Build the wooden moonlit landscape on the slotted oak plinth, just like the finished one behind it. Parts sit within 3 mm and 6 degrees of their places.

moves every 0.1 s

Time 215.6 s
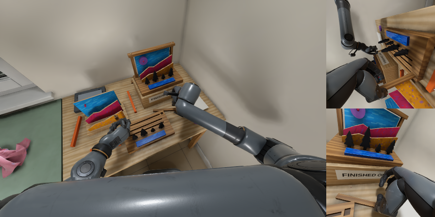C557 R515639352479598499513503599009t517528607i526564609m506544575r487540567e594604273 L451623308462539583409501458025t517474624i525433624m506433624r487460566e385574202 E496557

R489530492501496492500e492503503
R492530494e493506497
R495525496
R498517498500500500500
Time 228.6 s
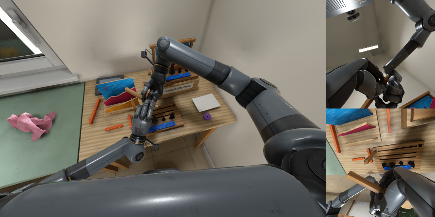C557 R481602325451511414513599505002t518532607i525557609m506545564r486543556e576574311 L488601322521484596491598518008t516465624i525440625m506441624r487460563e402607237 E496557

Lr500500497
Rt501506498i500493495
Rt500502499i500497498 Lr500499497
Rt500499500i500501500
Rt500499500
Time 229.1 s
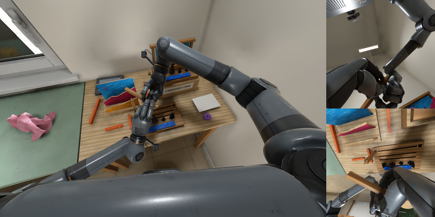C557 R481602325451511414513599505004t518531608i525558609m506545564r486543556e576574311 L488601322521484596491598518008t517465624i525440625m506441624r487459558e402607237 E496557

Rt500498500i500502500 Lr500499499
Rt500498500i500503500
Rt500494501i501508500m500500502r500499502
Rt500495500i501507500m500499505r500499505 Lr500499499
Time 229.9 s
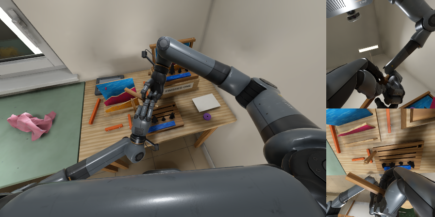C557 R482602326451511414513599505012t518526608i526565609m506543573r487541564e576574311 L488601322521484596491598518008t516465624i525440625m506441624r486457556e402607237 E496557

R509499516501500501500
R509503518505501504500m500500501
R507508516509502508500
R505512514512502510500
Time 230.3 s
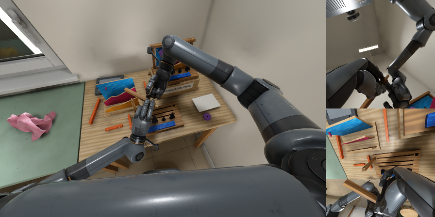C557 R485604334449515416505599514011t518527608i526565609m506544575r487541566e577574311 L488601322521484596491598518008t516465624i525440625m506441624r486457556e402607237 E496557

R503514513514503511500
R500517512514503512500
R498520511514504512500
R495521509515504511500
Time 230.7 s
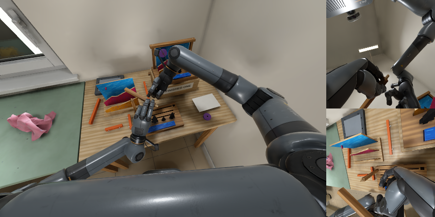C557 R485611339443521421491594532011t518527608i526565609m506544575r487541566e583579306 L488601322521484596491598518008t516465624i525440625m506441624r486457556e402607237 E496557

R493522506515505510500
R491523504515505510500
R489522503514506510500
R489520503514507510500
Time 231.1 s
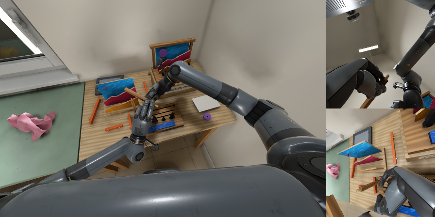C557 R480622342433529432479580555011t518527608i526565609m506544575r487541566e586587300 L488601322521484596491598518008t516465624i525440625m506441624r486457556e402607237 E496557

R489518502515507510500
R491515501515507509500
R493512500514508509500
R497509501514509509500
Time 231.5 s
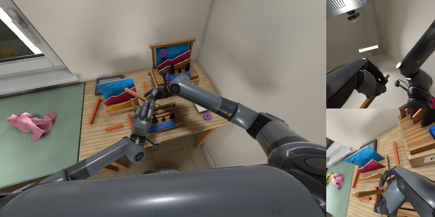C557 R476628343422532447475563574011t518527608i526565609m506544575r487541566e589594291 L488601322521484596491598518008t516465624i525440625m506441624r486457556e402607237 E496557

R501506502514510508500 L501501500500500499500
R507503503514511507500 L505502503497500498500
R512501504513511505500 L510503506494501496500
R518499505513511504500 L517505509491502495500
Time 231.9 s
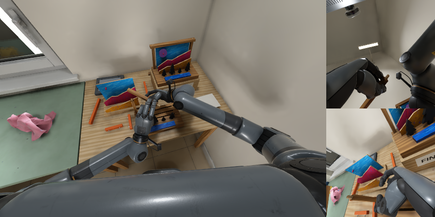C557 R478629345413534464481545587011t518527608i526565609m506544575r487541566e594600280 L490602323521488597495599514008t516465624i525440625m506441624r486457556e404608237 E496557

R524499507514512503500 L525507511488502494500
R531500508514513500500 L530508514485502493500
R537502509513513497500 L533508516484503493500
R541504510512512495500 L533507516484504493500
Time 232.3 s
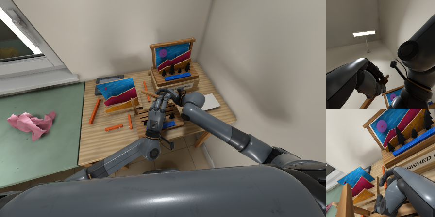C557 R493629350409540491500524597011t518527608i526565609m506544575r487541566e597606265 L504607330526508596506599490008t516465624i525440625m506441624r486457556e415615239 E496557

R544507510512511493500 L531507517484505492500i499517493m500511495e529511501
R546510511512511491500 L527507516485505492500
R547512510511510489500 L524506515485505492500
R547514510510509487500 L521505515485506492500
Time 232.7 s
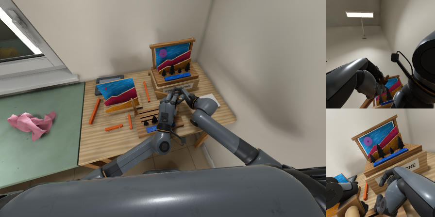C557 R514634355416552512517505598011t518527608i526565609m506544575r487541566e599608251 L517610337535526590517593467008t516465624i525440625m506441624r486457556e426619240 E496557

R546515510509508486500e502501480 L518505515485506492500
R546517509508508486500e501501482 L515505514485506492500
R545518509508507486500 L514504513485506492500
R539517507507505487500 L512504511485505492500
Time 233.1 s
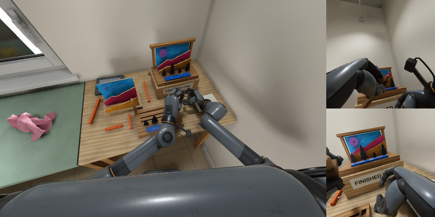C557 R532641359429565527526490596011t518527608i526565609m506544575r487541566e600608243 L523613342546538580523582448008t516465624i525440625m506441624r486457556e434620241 E496557

R533515506506504488500 L509504510485505491500e513501499
R524512504504504491500 L507504508485505491500e506500505
R515508503502503494500 L506504507486505491500e502499508
R507504502501501497500 L504504506486504491500e499499509
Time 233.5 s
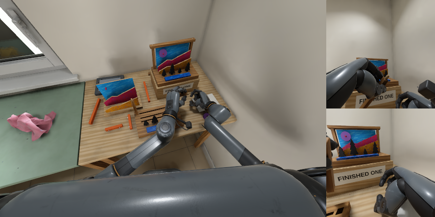C557 R543646362440572534529480593011t518527608i526565609m506544575r487541566e598609239 L527615346558547567528565429008t516465624i525440625m506441624r486457556e437621242 E496557

L502503505486504491500e496498511
L501503503487504493500e492498512
L500503502489503494500
L499502501491502495500
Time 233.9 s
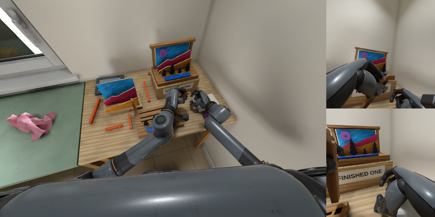C557 R544647362440572535529479593011t518527608i526565609m506544575r487541566e598609239 L528617347568552552531544416008t516465624i525440625m506441624r486457556e435620246 E496557

L499501500494501497500
L500500500
hold
hold
hold
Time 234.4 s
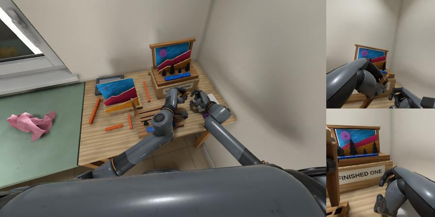C557 R544647362440572535529479593011t518527608i526565609m506544575r487541566e598609239 L528617347569552550531541414008t516465624i525440625m506441624r486457556e435620246 E496557

L499501500499500500500
L499503500498501499500
L500505501498501499500
L500506501498501500500
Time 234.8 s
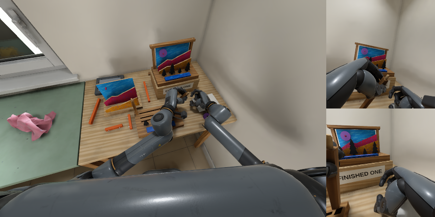C557 R544647362440572535529479593011t518527608i526565609m506544575r487541566e598609239 L528619347570553548530538413008t516465624i525440625m506441624r486457556e435620247 E496557

L500505500498502500500
L500505500
L500504500
hold
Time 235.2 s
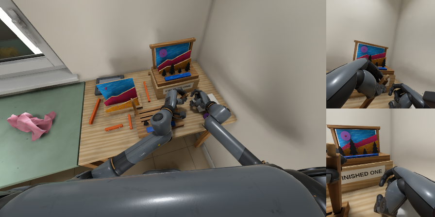C557 R544647362440572535529479593011t518527608i526565609m506544575r487541566e598609239 L528621347571554546529537412008t516465624i525440625m506441624r486457556e434620247 E496557

L501500499
L502500499
L502501498
L503501498
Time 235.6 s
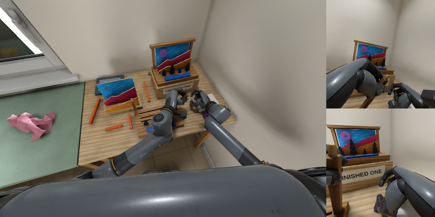C557 R544647362440572535529479593011t518527608i526565609m506544575r487541566e598609239 L529621346571554546529537412008t516465624i525440625m506440624r486457556e435620246 E496557

L502500499499500500500
L499499501498500498500e498499502
L496499502498500496500e496499501
L494499503498500496500
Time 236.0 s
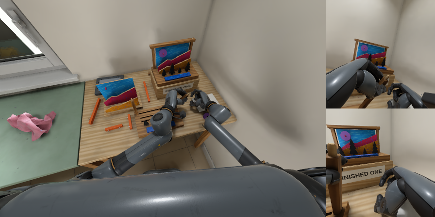C557 R544647362440572535529479593011t518527608i526565609m506544575r487541566e598609239 L529621347573552544530534411008t516465624i525440625m506440624r486457556e434620247 E496557

L494499503498499496500
L495498502498499495500
L496498502497500495500
L495499503497500496500
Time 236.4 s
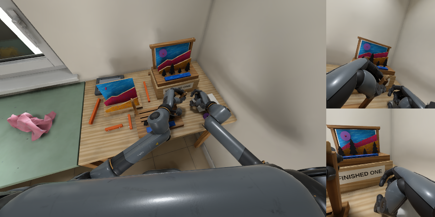C557 R544647362440572535529479593011t518527608i526565609m506544575r487541566e598609239 L527620348576549543533529410008t516465624i525441625m506440624r486457556e434620246 E496557

L494499503498500496500t505474490
L494499503498500495500
L495499503498500495500
L495499502498500496500
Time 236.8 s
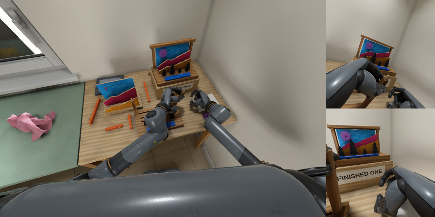C557 R544647362440572535529479593011t518527608i526565609m506544575r487541566e598609239 L524619349579545542535523409008t516465624i525441625m506441624r486457556e433620245 E496557

L495500502497500496500
L495500503497500495500
L494499503498500495500
L494500502498500496500
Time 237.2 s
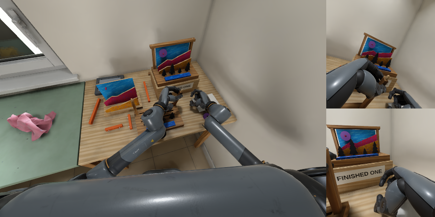C557 R544647362440572535529479593011t518527608i526565609m506544575r487541566e598609239 L522619350582541540536518408008t516465624i525441625m506441624r486457556e432620245 E496557

L495501502498505497500
L495501503498510497500
R500500500 L495501504498508497500
L495501503498502496500
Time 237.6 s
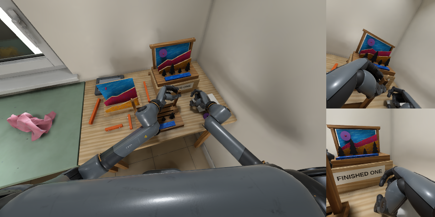C557 R544647362440572535529479593011t518527608i526565609m506544575r487541566e598609239 L520619351587538531527513405008t516465624i525441625m506441624r486457556e425617249 E496557

L495501502498499496500
L496501502498499497500
L495501503498499497500
L494502504498499496500
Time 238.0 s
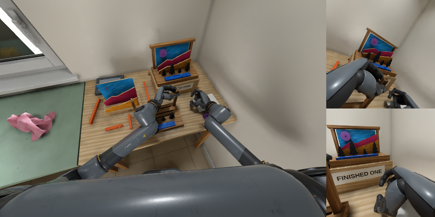C557 R544647362440572535529479593011t518527608i526565609m506544575r487541566e598609239 L518620352589534531530508405008t516465624i525441625m506441624r486457556e425617248 E496557

L496503502498499497500
L498504501499498498500
L498505501499498498500
L498504501e502501497
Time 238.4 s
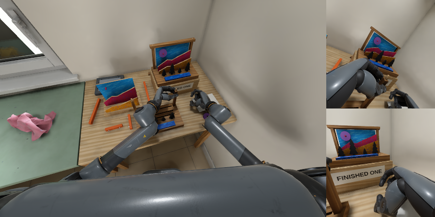C557 R544647362440572535529479593011t518527608i526565609m506544575r487541566e598609239 L517622353590531532532505405008t516465624i525441625m506441624r486457556e426618246 E496557

L498502501500499500500e500500499
L499501500
hold
hold
Lt504481494i499512496m500508497
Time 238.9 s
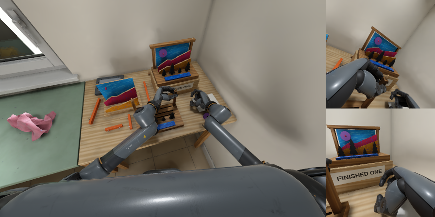C557 R544647362440572535529479593011t518527608i526565609m506544575r487541566e598609239 L516622353589531533533505406008t516465624i525441625m506441624r486457556e427618245 E496557

Lt501494499i500503499m500502499
Lt500501500i500499500m500499500
L500500500i500499500m500498500
Lt500501500i500498500m500498500
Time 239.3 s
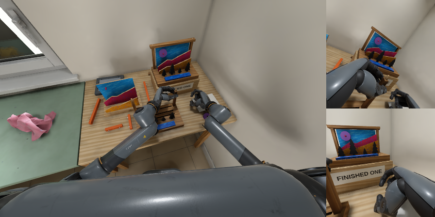C557 R544647362440572535529479593011t518527608i526565609m506544575r487541566e598609239 L516622353589531533533505406012t516468624i525439625m506439624r486457556e427618245 E496557

Lt500502500i500498500m500498500
Lt500507500i501494500m500494500r500501502
Lt501507499i501494499m500494500r500501505
Lt501505499m500496500r500501505
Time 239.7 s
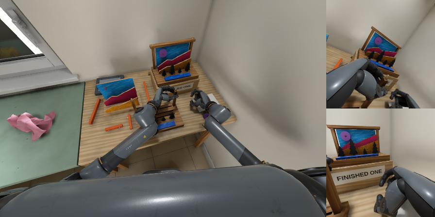C557 R544647362440572535529479593011t518527608i526565609m506544575r487541566e598609239 L516622353589531533533505406020t516471624i525435625m506435624r487458557e427618245 E496557

Li500498500r500501505
L498499499r500501505
L491497497t500499500r500501505
L483493496
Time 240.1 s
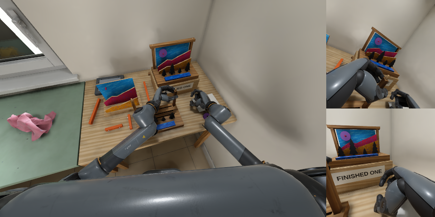C557 R544647362440572535529479593011t518527608i526565609m506544575r487541566e598609239 L515622353589531533533505406026t517475623i525432625m506433624r487460565e425618244 E496557

L476484497501498502500
L471477500501496506500t500497500i500504500m500503500e468486505
L468475505502495510500t500496499i500503499m500502499e466482512
L466477510503493513500t501488497i499507498m500506498r500500498e469481514
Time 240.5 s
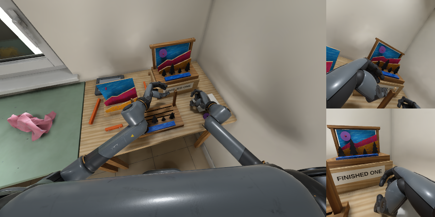C557 R544647362440572535529479593011t518527608i526565609m506544575r487541566e598609239 L504614353586536536536509407022t517473624i525434625m506434624r487460567e412612246 E496557

L466483511502493515500t500498500i500502500m500501500r500500501e473481514
L467488510501493516500t500493498i500504499m500504499r500500499e476481512
L467492508500494516500t499505502i500498501m500499501r500500501e477480510
L466496507498494516500m500499501e478480508
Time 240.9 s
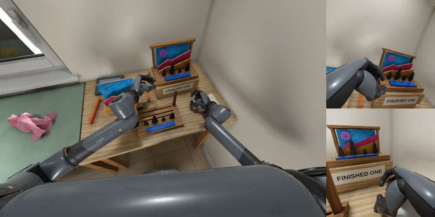C557 R544647362440572535529479593011t518527608i526565609m506544575r487541566e598609239 L487608357569555546542521412011t517466622i525438624m506438623r487460566e401604251 E496557

L466500505497495516500e479479507
L467504504497496516500e480479505
L468507501496497516500e482479503
L469510499495497516500e483480502
